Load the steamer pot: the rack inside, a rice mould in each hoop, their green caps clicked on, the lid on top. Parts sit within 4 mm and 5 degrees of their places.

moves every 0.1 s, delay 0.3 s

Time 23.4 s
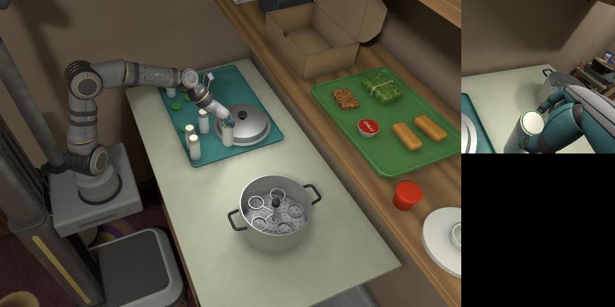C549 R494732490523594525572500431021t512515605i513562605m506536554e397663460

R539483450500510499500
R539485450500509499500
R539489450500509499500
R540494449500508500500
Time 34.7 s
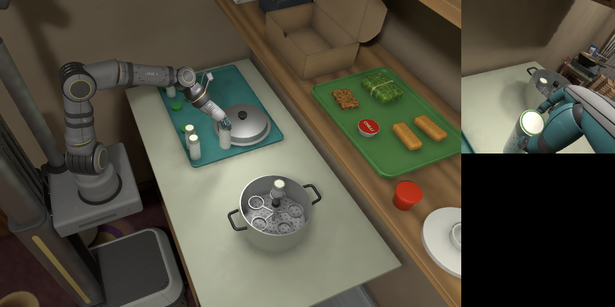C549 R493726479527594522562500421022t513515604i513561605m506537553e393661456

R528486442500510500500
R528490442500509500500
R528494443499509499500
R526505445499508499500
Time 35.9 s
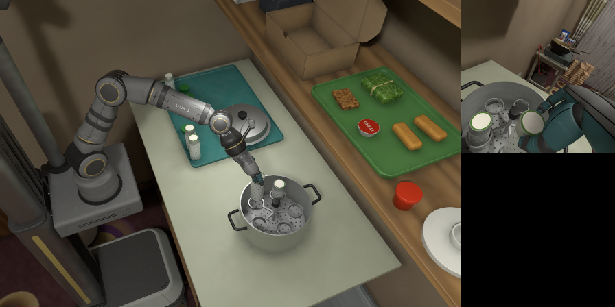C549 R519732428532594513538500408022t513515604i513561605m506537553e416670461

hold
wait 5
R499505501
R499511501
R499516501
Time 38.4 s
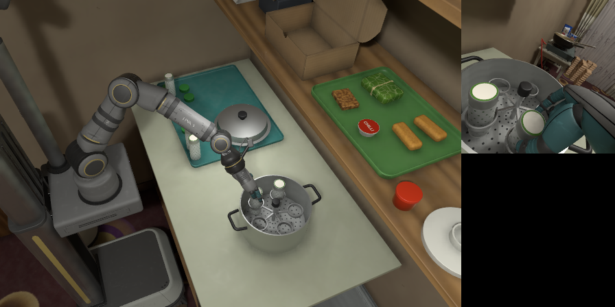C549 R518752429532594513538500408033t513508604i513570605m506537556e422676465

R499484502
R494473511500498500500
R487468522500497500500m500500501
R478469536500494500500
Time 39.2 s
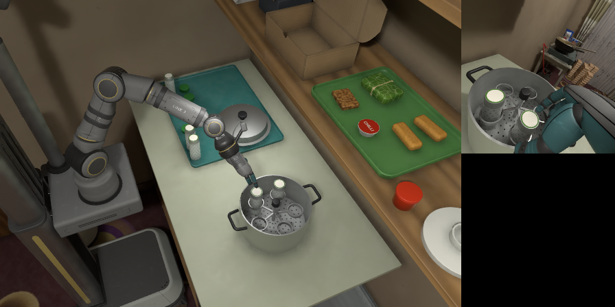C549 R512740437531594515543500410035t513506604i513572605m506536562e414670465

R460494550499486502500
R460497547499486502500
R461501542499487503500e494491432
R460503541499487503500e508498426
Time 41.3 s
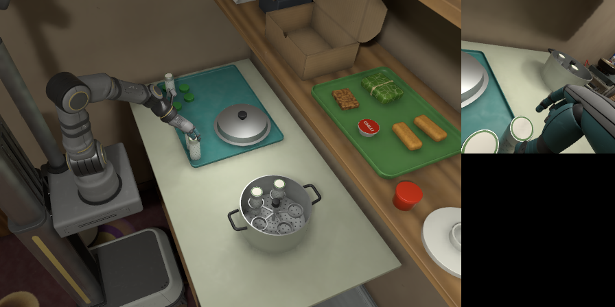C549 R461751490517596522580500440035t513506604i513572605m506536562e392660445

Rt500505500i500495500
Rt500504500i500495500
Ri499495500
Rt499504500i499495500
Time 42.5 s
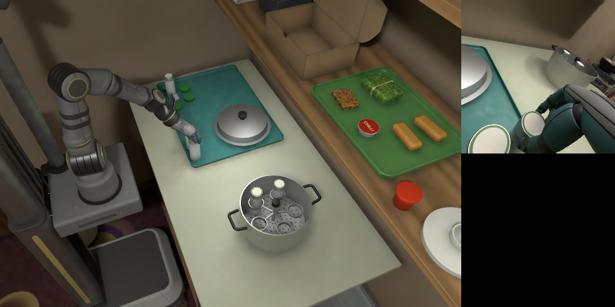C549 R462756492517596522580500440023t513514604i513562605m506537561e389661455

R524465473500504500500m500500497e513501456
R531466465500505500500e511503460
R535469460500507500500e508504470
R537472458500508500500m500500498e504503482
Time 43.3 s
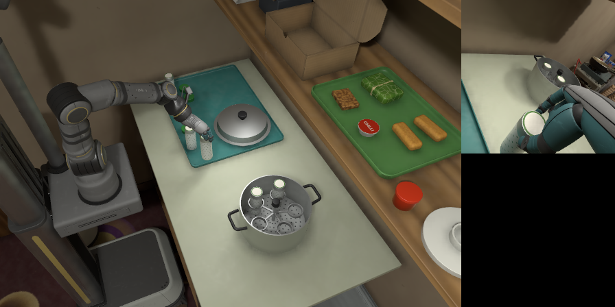C549 R475738478518596521575501434022t513515605i513561605m506537555e395661433

R534477454500510499500e509501503
R533477452499510499500e516505491
R532479451499511500500
R531482449499511500500
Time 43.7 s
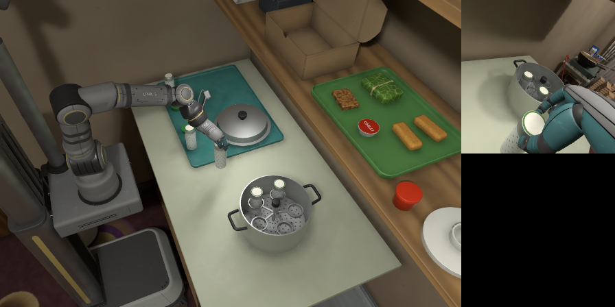C549 R490729460520596519565501424022t513515604i513562605m506537553e396661433

R530485448500511500500
R529488447500510499500
R528493446500510499500
R527499446500509499500
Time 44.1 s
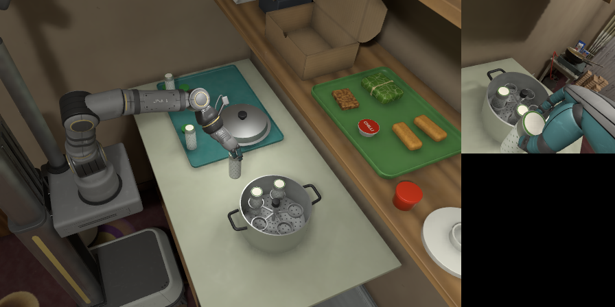C549 R502721442522596516555501416022t513515604i513562605m506538552e403664428

R525509450500507500500
R522519455499506500500
R517530466
R511536478499502499500
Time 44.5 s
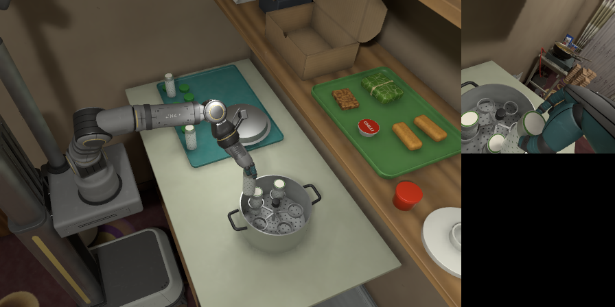C549 R513719423524596513544501410022t513515604i513562605m506538552e412670420

R505533489500501499500
R502525496
R501513499
R500505500
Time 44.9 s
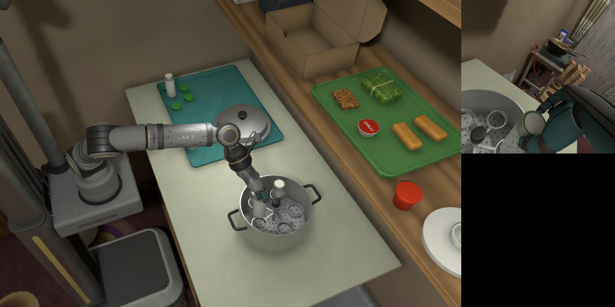C549 R520728409525596511539501408022t513515604i513562605m506538552e419676415

hold
hold
hold
R500505501499500501500
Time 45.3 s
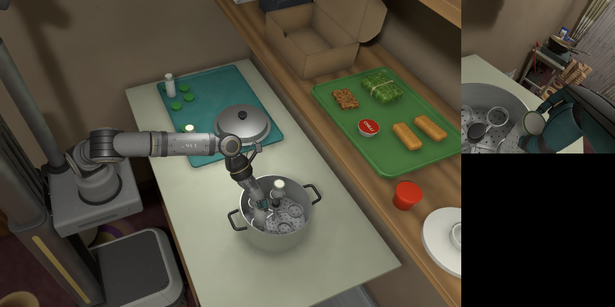C549 R521735408525596511538501408022t513515604i513562605m506538552e420678413

R500511502
R500516502
R500518501
R500522500
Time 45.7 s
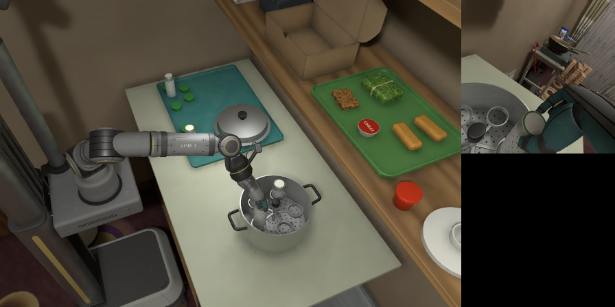C549 R521735408525596511538500408022t513515604i513562605m506538552e420678413

R500526500
R500527501
R500524501t500513498i501487497
R500516500t500504499i500496499
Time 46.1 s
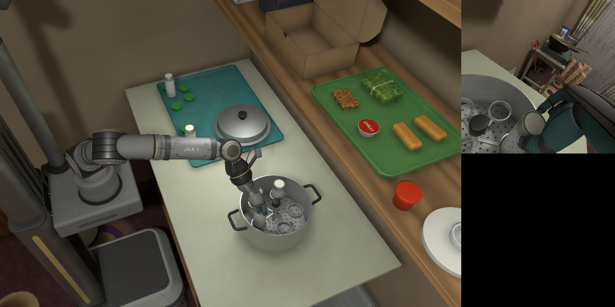C549 R521742408525596510538500408022t513515604i513562605m506538552e422679413

R500509500t500499500i500501500
Rt500499500
Rt500498500i500502500
Rt500498500i500502500
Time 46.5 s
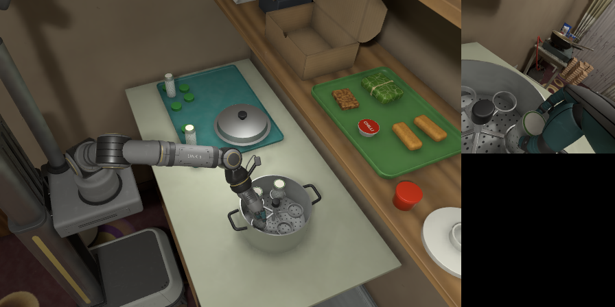C549 R521751408525596510539500408023t513515604i512562605m506538552e424682412

Rt500495500i500506500m500500502
Rt500493500i500508500m500499505
Rt500495500m500499507
Rm500499506
R501498500i500501500m500500505
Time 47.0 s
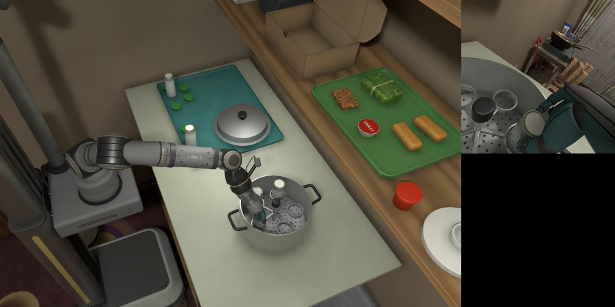C549 R521752408525596510538500408027t513512604i512565605m506538552e424682412

R500492501
R499484503
R495475511m500500501e491486509
R490469521500498500500
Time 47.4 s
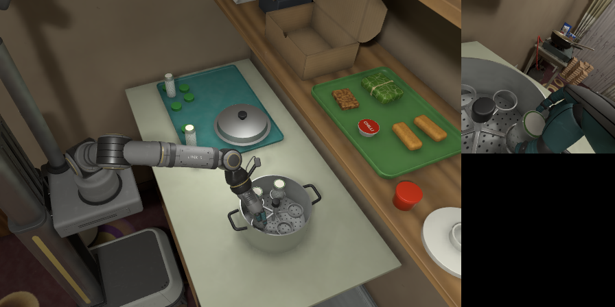C549 R521752408525596510538500408035t512506604i512572605m506536560e424682412

R483469535501497499500t500501500
R477474545501496499500
R474480552501495498500
R472485554501494498500
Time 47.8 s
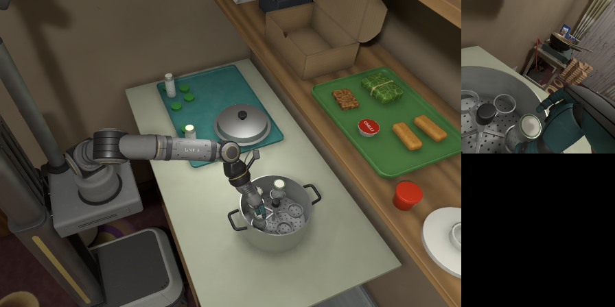C549 R519744412525596510539500408036t512506604i512572605m506536562e421678414

R471489555502493498500
R470492554502492498500
R469494554502492498500
R468495553502492498500e468483537
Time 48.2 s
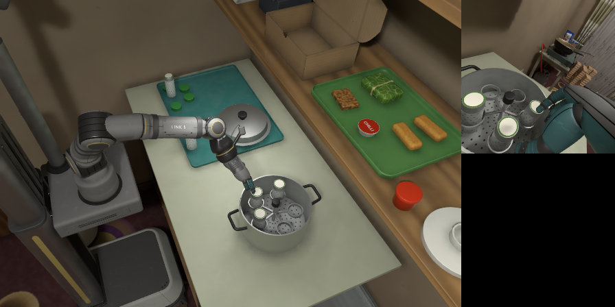C549 R510736429527595513544500410035t512507604i512572605m506536562e412669421

R468497551503492498500e467486538
R469500548502492498500e474492521
R468501546502492498500
R466500547502492498500
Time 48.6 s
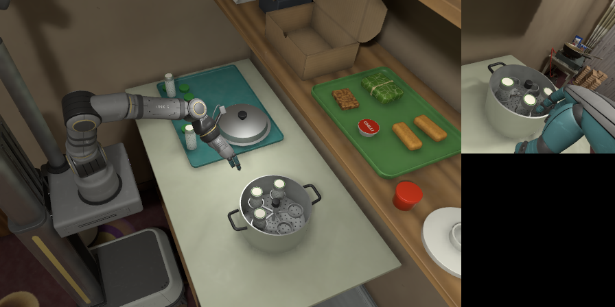C549 R498733449528594518553500415035t512507604i512572605m506536562e402662431

R463499549503491497500
R462501550503491497500
R461504549502492498500e501501495
R461507548502493498500e502499504
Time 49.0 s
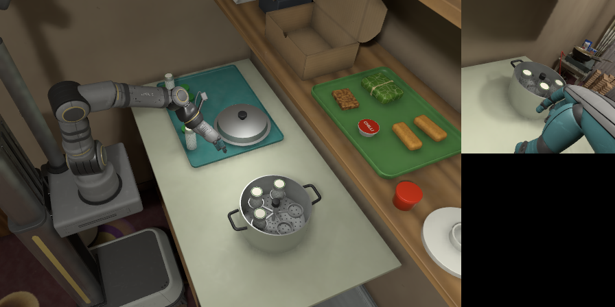C549 R487733464529593522560500420035t512507604i512572605m506536562e394661434

R461511547502493498500e500498513
R461516546502494498500e497497523
R466522540501495499500
R472528532501496500500
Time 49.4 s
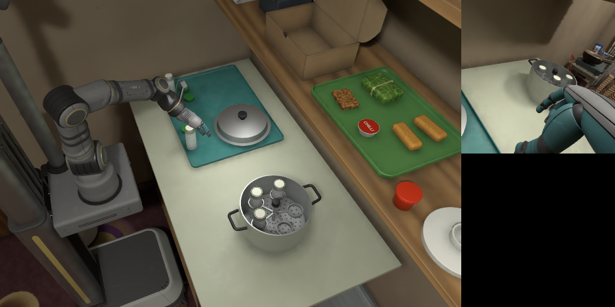C549 R471735484530591528569500427035t512507604i512572605m506536562e394661431

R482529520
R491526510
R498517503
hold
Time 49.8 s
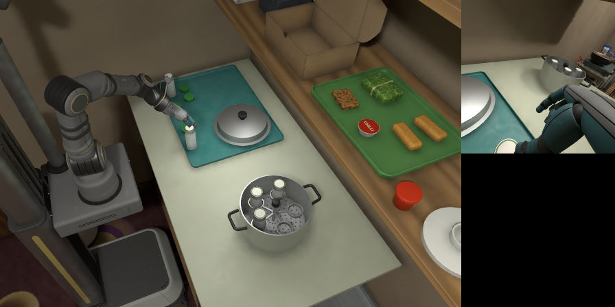C549 R458742499530590532573499432035t512507604i512572605m506536562e392660442

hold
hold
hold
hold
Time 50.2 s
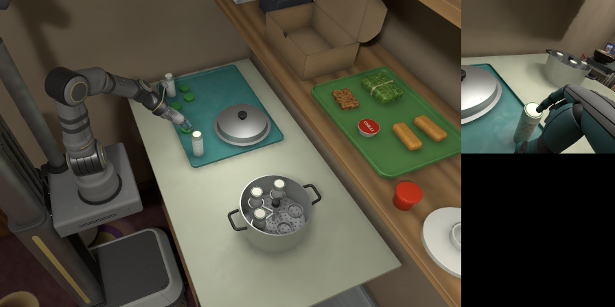C549 R455749502530590532574500433035t512507604i512572605m506536562e389660450

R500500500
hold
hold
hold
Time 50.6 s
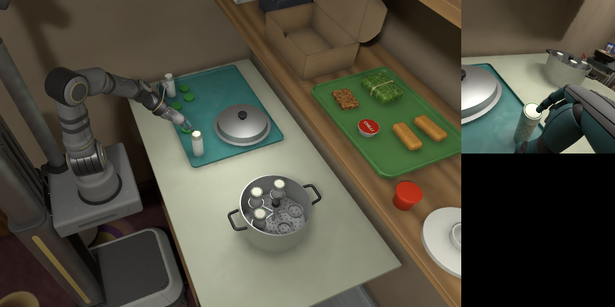C549 R455749502529590532574500433035t512507604i512572605m506536562e389660449

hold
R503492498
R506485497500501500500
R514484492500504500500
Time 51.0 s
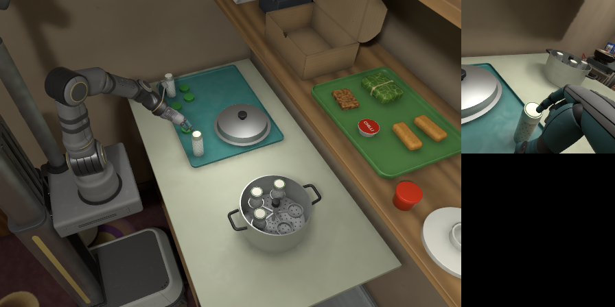C549 R455749502529590532574500433035t512507604i512572605m506536562e389660449

R522491487500506500500
R524507485500506500500
R521520488500505500500
R513529492
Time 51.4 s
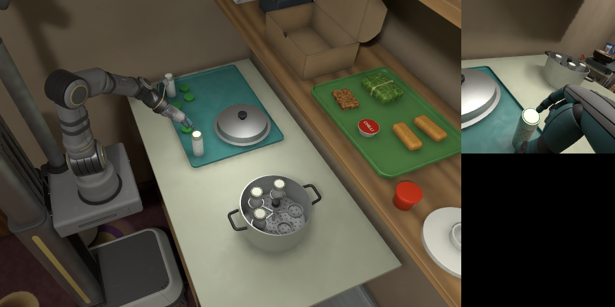C549 R457745501530590532573500432035t512507604i512572605m506536562e390660446

R506529496t500503500i500497500
R502521498t500505500i500495500
R501511499
Rt500505500i500495500
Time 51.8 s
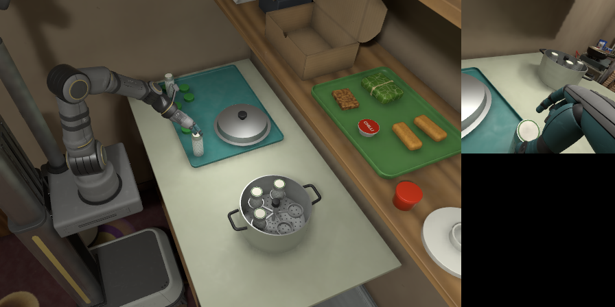C549 R464749497532590530569500427035t512507604i512572605m506536562e389661455

Rt500504500i500495500
Rt500504500i500495500
Rt500504500i500495500
Rt500499500i500499500
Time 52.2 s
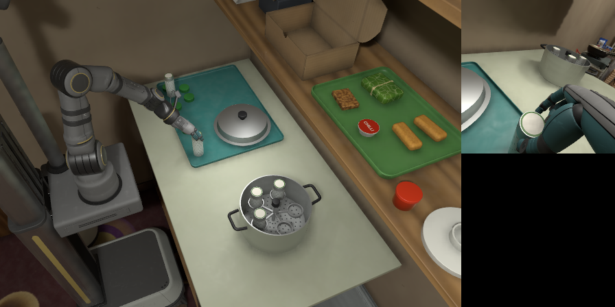C549 R465756496532590530568500427029t513511604i512568605m506536562e388662461

Rt500506499i501494499
Rt501512498i502488498m500500498
Rt501517497i502484496m500500497
R501493499
R502484498t501517497i501483496m500500497
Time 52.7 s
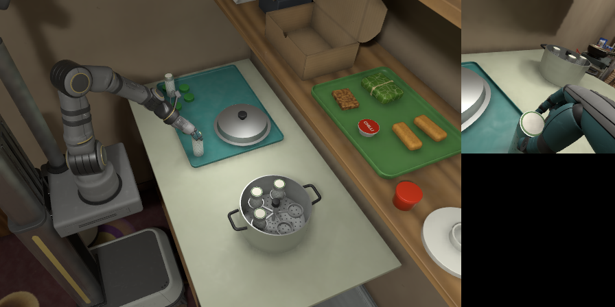C549 R465756496532590530568500427024t513513604i512563605m506536562e388662461

R508473494m500500497
R516465489t502518497
R527461481500501499500m500500497
R535461475
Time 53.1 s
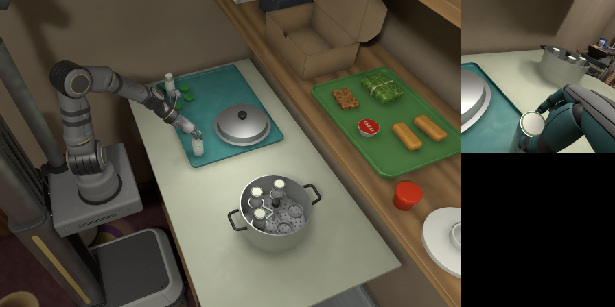C549 R465754496532590530568500427022t512514604i513561605m506536559e388661458

R542465471500501500500
R545469468500501500500m500500498
R547473466500502500500
R547475465
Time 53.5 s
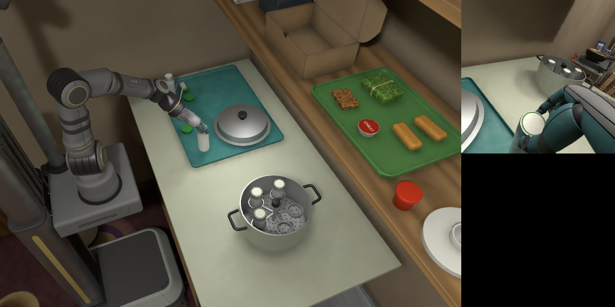C549 R473741491532590530568500426022t513515605i512562605m506537555e391660447

R547477464500502499500
R547478463t501517496m500501499
R547480462500501499500
R547481461500501500500
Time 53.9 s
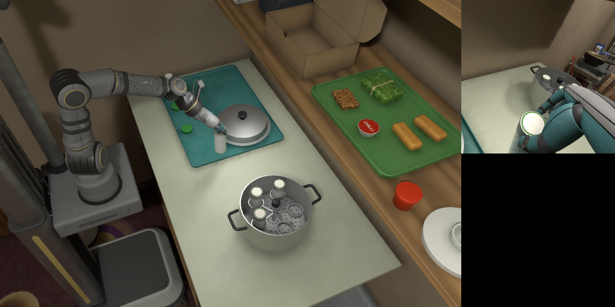C549 R490731479532590529566500425022t513515605i512562605m506537554e392660448

R546483460500502500500
R545485458
R544487456500502499500
R544488455
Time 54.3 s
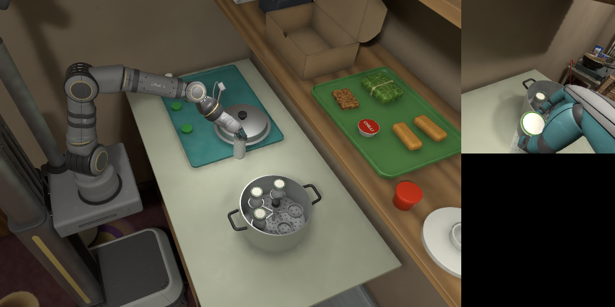C549 R507723466533590529565500424022t513515604i512562605m506538553e398662457

R543490454500502499500
R542493453
R541498453
R540504453500501500500
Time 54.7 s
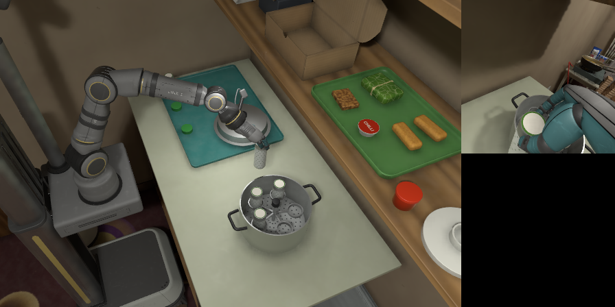C549 R524718451534590528563500423022t513515604i512562605m506538553e411667459

R538514455500502500500
R534523458
R526533468500501499500
R517537478t500517496i503483496
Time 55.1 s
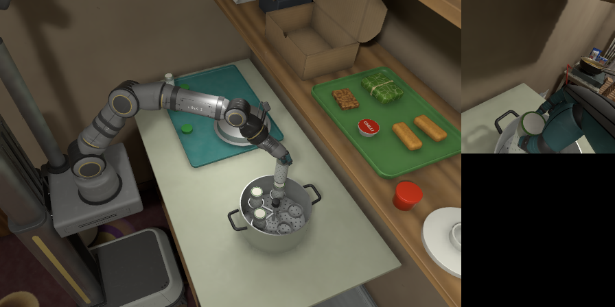C549 R539717434534590527562500422022t513515604i512562605m506538553e428676454

R509533489
R504525496
R501514499
hold
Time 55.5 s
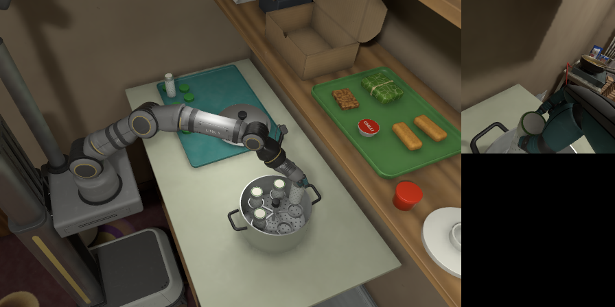C549 R550728422534590527561500421022t513515604i512562605m506538553e439688446

hold
hold
R499504501
R499510502501500501500
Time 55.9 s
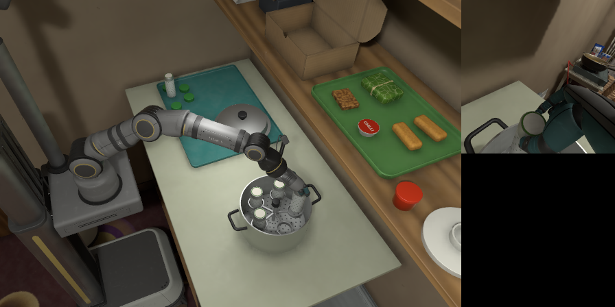C549 R551735421535590527561500421022t511515604i513562605m506538553e440690446

R499514502
R500514501
R500518500
R500523500
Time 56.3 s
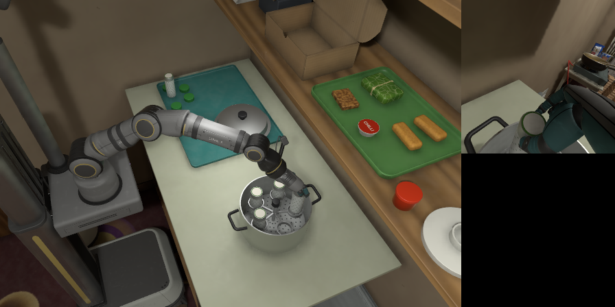C549 R551737421535590527561500421022t511515604i513562605m506538553e440690446

R500527500t503517497
R500528500t502513498i502487497
R500520500t501504499i501496499
R499510500t499500500i500501500
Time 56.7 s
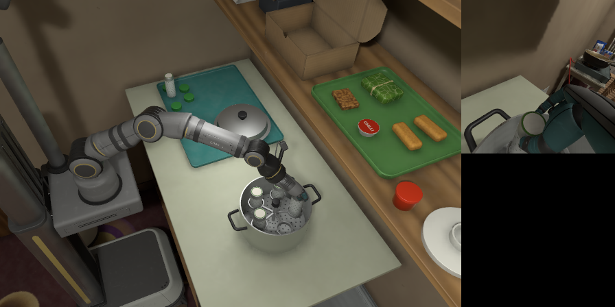C549 R551743421534590528561501421022t511515604i513562605m506538553e441692446

Rt499499500
R499500500t500498500i500502500
Rt500498500i500502500
Rt500495500i500506500m500500501
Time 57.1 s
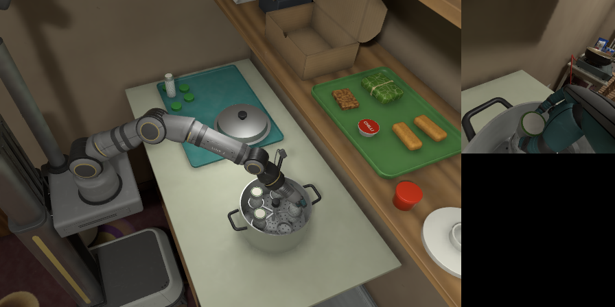C549 R551751421534590528561501421024t512514604i513563605m506538553e442694447

Rt501494500i500508500m500499505
Ri500506500
Rm500500505
R500498500m500500505
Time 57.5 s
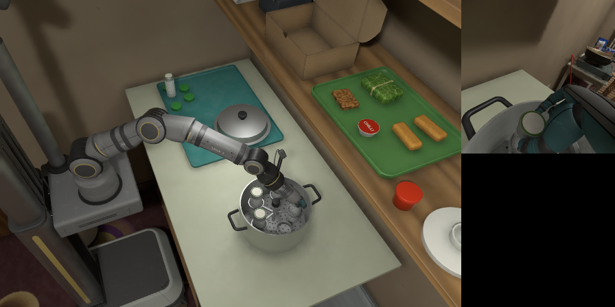C549 R551752422534590528561501421028t512511604i513566605m506538553e442694447

R500492501m500500505
R498484503
R492474510
R485469520500499500500
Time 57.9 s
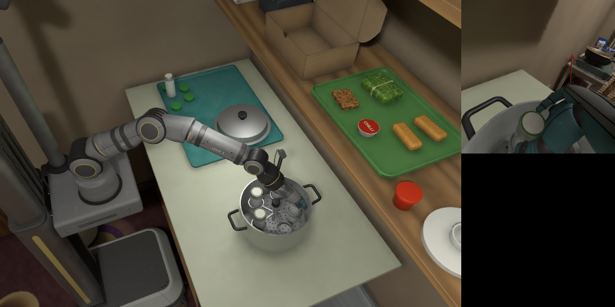C549 R551752422534590528561501421035t512507604i513572605m506537559e442694447

R476470533499497500500
R469474542499496500500
R464481548499496501500
R462486550500495501500
